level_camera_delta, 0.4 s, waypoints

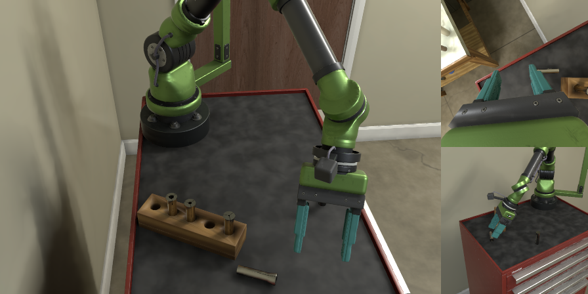R 154 538 431, -12 85 -51, -97 0 23, 60. Camera 651, 0 62 78, 100 0 0

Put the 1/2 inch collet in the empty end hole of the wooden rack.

R480503503495551503497
